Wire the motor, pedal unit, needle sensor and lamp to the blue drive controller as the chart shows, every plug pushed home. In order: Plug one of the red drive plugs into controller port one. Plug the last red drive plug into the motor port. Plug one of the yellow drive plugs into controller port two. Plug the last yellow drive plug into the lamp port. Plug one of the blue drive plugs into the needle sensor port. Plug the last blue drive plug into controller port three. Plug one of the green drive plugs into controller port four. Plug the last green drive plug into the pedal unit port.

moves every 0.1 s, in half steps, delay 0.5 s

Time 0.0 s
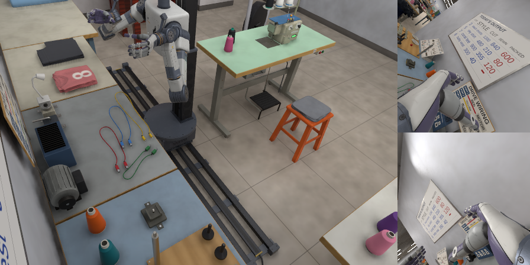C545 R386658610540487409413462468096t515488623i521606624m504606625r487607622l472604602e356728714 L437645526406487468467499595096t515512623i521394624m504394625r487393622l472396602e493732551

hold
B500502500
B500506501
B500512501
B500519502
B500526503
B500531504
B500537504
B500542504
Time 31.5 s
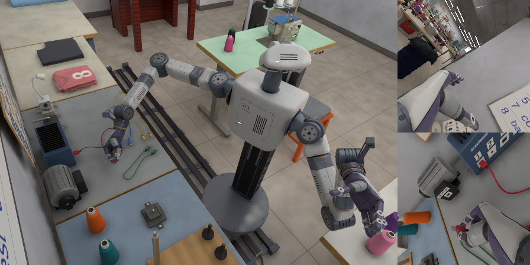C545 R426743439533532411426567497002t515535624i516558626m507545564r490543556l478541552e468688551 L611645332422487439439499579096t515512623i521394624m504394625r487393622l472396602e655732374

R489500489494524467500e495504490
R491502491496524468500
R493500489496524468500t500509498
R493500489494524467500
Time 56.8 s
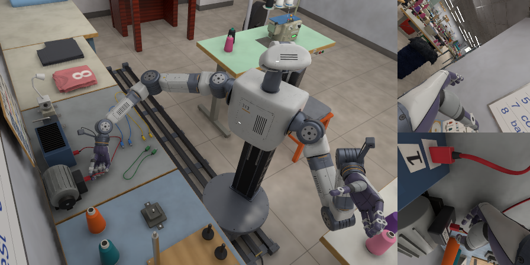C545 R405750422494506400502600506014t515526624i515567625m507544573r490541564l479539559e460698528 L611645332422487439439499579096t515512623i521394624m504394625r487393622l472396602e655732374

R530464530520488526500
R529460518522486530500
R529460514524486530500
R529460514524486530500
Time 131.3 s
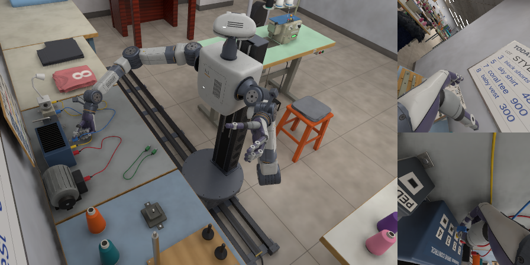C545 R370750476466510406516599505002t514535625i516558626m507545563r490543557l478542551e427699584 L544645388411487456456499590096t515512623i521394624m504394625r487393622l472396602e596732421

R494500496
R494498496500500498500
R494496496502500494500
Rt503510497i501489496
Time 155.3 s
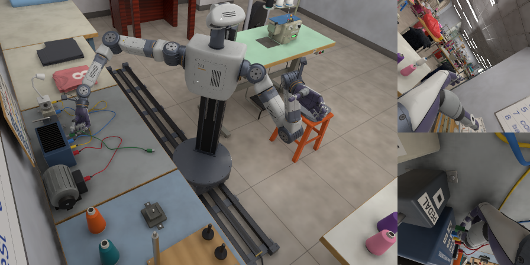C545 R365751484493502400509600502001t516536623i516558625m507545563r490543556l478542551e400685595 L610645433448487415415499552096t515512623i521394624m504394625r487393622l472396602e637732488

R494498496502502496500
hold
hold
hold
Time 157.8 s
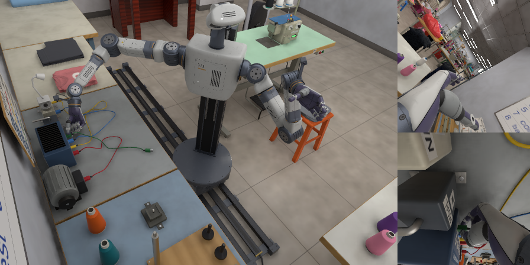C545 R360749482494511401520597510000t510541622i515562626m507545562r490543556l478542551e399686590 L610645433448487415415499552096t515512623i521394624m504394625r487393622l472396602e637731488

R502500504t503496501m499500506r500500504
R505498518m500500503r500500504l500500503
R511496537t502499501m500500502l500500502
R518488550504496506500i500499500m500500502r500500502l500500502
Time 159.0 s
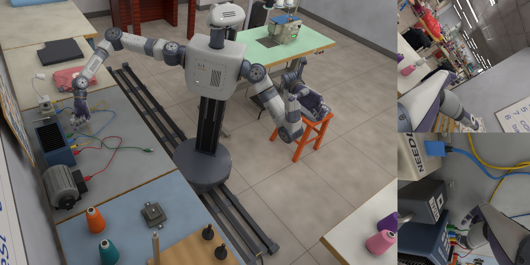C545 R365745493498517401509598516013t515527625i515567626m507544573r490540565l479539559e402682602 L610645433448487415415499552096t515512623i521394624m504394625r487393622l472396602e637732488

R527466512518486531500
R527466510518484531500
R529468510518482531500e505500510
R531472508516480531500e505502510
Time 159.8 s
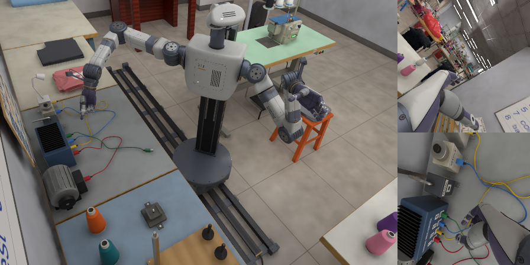C545 R377732499505544410458582538013t515527625i515567626m507543574r490540566l479539559e406678611 L610645433448487415415499552096t515512623i521394624m504394625r487393622l472396602e637732488

R540488495504470526500
R541494491502468522500
R541498489499466520500
R543502485497464518500
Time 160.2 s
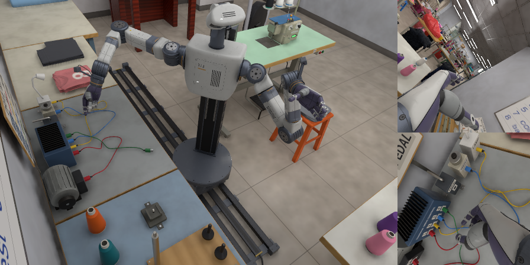C545 R383728500508551414438570536013t515527625i515567626m507543574r490540566l479539559e407677613 L610645433448487415415499552096t515512623i521394624m504394625r487393622l472396602e637731488

R541504483495464516500
R542508481493462512500
R542510481493462512500
R542510481493462512500
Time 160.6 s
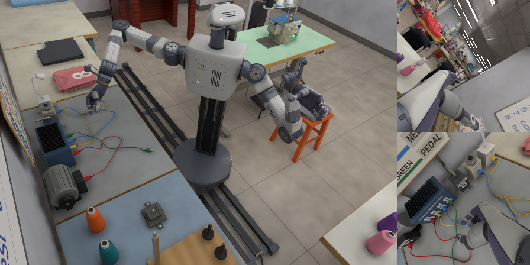C545 R393726499518555419419555520013t515527625i515567626m507543574r490540566l479539559e408676615 L610645433448487415415499552096t515512623i521394624m504394625r487393622l472396602e637732488

R542508479493462512500
R542510479493462512500
R542510479493462512500
R542510479493462512500
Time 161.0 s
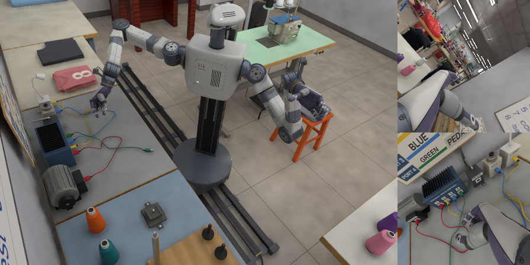C545 R401727496531555422412548499013t515527625i515567626m507543574r490540566l479539559e409675615 L610645433448487415415499552096t515512623i521394624m504394625r487393622l472396602e637732488

R542508479493462512500
R542508479493462512500
R540508479491462511500
R542508477491462511500
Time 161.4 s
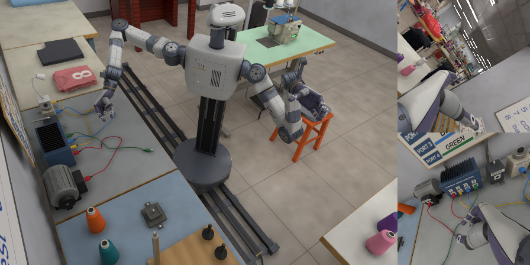C545 R411729492548555431413538470013t515527625i515567626m507543574r490540566l479539559e407675613 L610645433448487415415499552096t515512623i521394624m504394625r487393622l472396602e637732488

R544510477493462512500
R544508477493462512500
R544508477493462512500
R544508477493462514500
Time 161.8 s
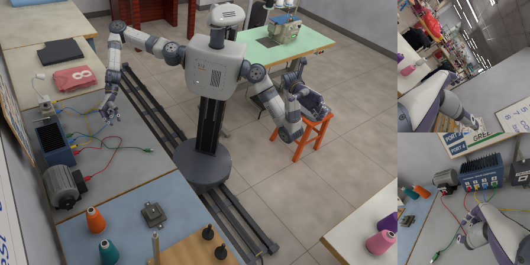C545 R419731488559556441420531449013t515527625i515567626m507543574r490540566l479539559e406676610 L610645433448487415415499552096t515512623i521394624m504394625r487393622l472396602e637732488

R544508479493462514500
R544508477493462512500
R542508477493462512500
R544508477491462511500
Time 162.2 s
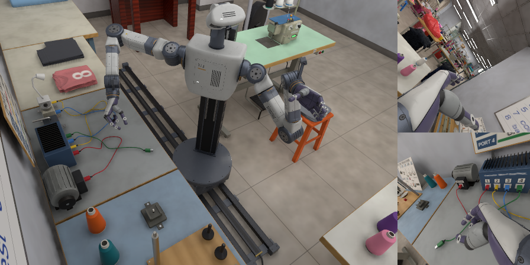C545 R429733484569559457436521426013t515527625i515567626m507543574r490540566l479539559e402679602 L610645433448487415415499552096t515512623i521394624m504394625r487393622l472396602e637732488

R544508477491462513500
R546508477493462514500
R546508477493462512500
R546512477493462512500e494520443
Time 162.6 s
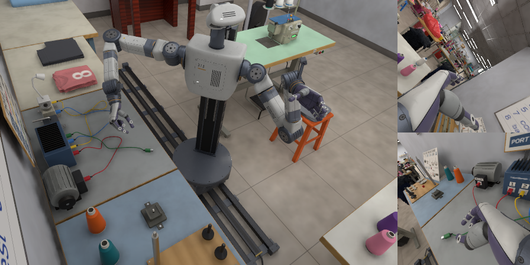C545 R438735480573563473456512411013t515527625i515567626m507543574r490540566l479539559e400684594 L610645433448487415415499552096t515512623i521394624m504394625r487393622l472396602e637731488

R544520479493464512500
R535540483495472510500
R525560488498480506500
R512560495498490504500
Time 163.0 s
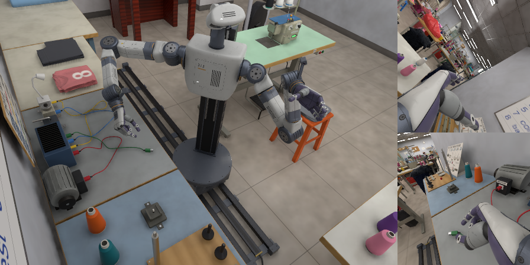C545 R447737476572568489481505402013t515527625i515567626m507543574r490540566l479539559e398689584 L610645433448487415415499552096t515512623i521394624m504394625r487393622l472396602e637731488

R504548498498496502500
R500528500
hold
hold
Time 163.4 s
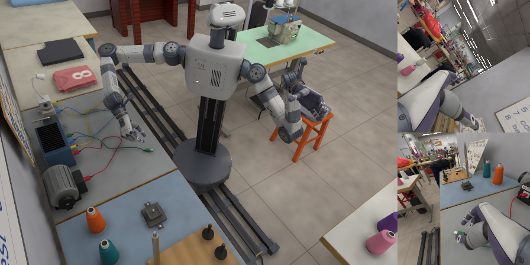C545 R454743473569572500500501400013t515527625i515567626m507543574r490540566l479539559e398693576 L610645433448487415415499552096t515512623i521394624m504394625r487393622l472396602e637732488

hold
R505510492
R511520485500498500500
R511528483
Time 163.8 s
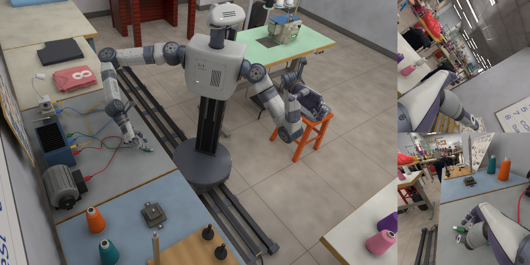C545 R455751473568573502503500400013t515527625i515567626m507543574r490540566l479539559e398697572 L610645433448487415415499552096t515512623i521394624m504394625r487393622l472396602e637732488

R507528486500498500500
R502526494
R500520498
R500512500
hold
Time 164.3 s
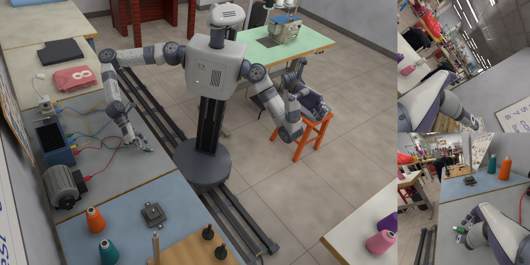C545 R456753471568573502504500400013t515527625i515567626m507543574r490540566l479539559e399698571 L610645433448487415415499552096t515512623i521394624m504394625r487393622l472396602e637732488

hold
Rt499506500i500494500
hold
Rt500506500i501494500
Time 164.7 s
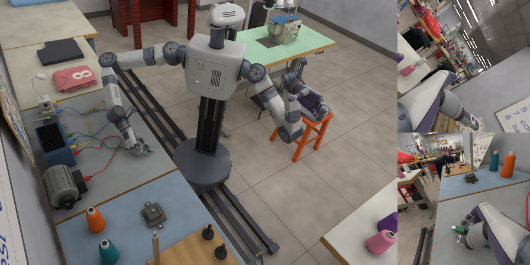C545 R456758469568573503504500400013t515527625i515567626m507543574r490540566l479539559e399702568 L610645433448487415415499552096t515512623i521394624m504394625r487393622l472396602e637732488

Rt500506500i501494500
Rt500505500i501494500
Rt500502499i500497499
Rt500507497i501493497m500500499r500500499
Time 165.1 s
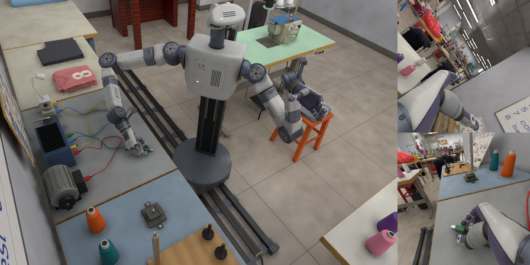C545 R457758469568573503504500400007t515531625i515562626m507543574r490540566l479539559e399702568 L610645433448487415415499552096t515512623i521394624m504394625r487393622l472396602e637732488

Rt501513495i502488495m500500497r500500497l500500497
R500498500t501509497i501492497l501500497
R500488500m500500497r500500497
R500474500m500500497r500500497l501501498
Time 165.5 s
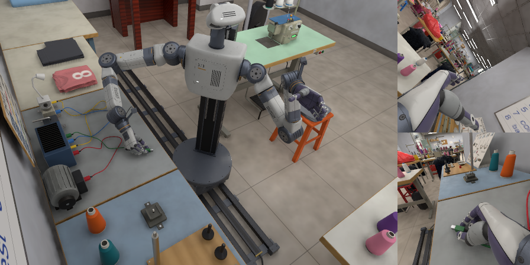C545 R456758469568573503504500400003t515534625i516559626m506543574r490540566l479539559e399702568 L610645433448487415415499552096t515512623i521394624m504394625r487393622l472396602e637732488

R500456500m500500497l500500498e494474506
R500444500m500500497r500500497l500500498
R500440500m500500497r500500497l500500498
R502448500
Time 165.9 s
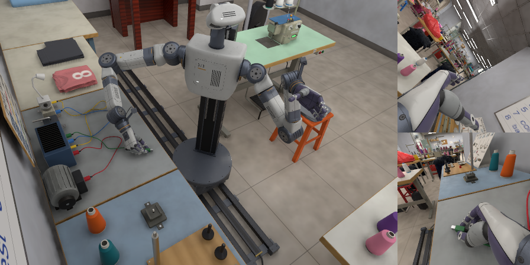C545 R456758470568573503504500400001t515535624i516558625m507544571r490540563l479539557e399701568 L610645433448487415415499552096t515512623i521394624m504394625r487393622l472396602e637732488

R500466500m500500497r500501498l500501498
hold
hold
Rm500501499r499501499l500501499
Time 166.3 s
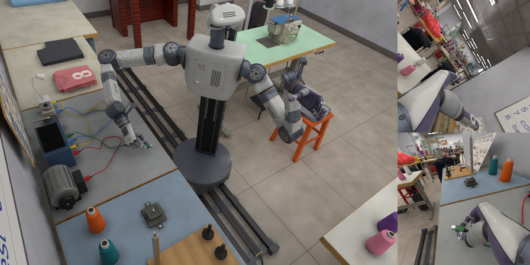C545 R457749470568573503504500400002t515535624i516558625m507544568r491540560l479540554e398698569 L610645433448487415415499552096t515512623i521394624m504394625r487393622l472396602e637732488

hold
R498500500
R492500503502508498500
R483498509504516496500
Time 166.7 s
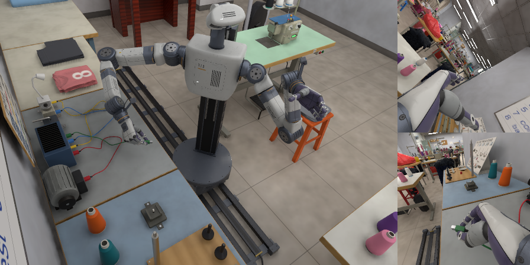C545 R457743470568573503504500400002t515535624i516558625m507544565r491541558l479541552e398695570 L610645433448487415415499552096t515512623i521394624m504394625r487393622l472396602e637731488

R475498514506522494500
R467496518506528494500
R462496521509532493500
R460496521509536493500
R458496523511538491500
R458494523511540491500
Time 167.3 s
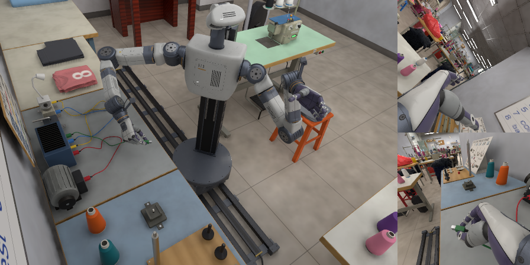C545 R455743470569572501499501400002t515535624i516558625m507545564r490541557l478542552e398694572 L610645433448487415415499552096t515512623i521394624m504394625r487393622l472396602e637731488

R458494523511540493500
R458496523509538493500
R458496523509538491500
R458496525511540491500
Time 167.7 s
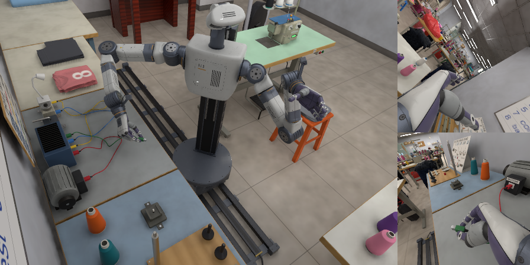C545 R448742474571569489478507403002t515535624i516558625m507545564r490541557l478542552e398691581 L610645433448487415415499552096t515512623i521394624m504394625r487393622l472396602e637732488

R458496523511540493500
R458496523511538493500
R458496523511538491500
R458494523511540491500
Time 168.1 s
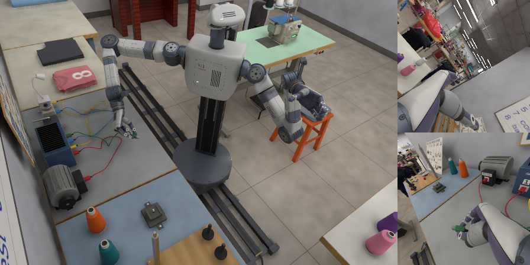C545 R438741478570566472451516415002t515535624i516558625m507545564r490541557l478542552e399685592 L610645433448487415415499552096t515512623i521394624m504394625r487393622l472396602e637732488

R460494523509540491500
R460494523509540491500
R458496523509538489500
R456496523509538487500
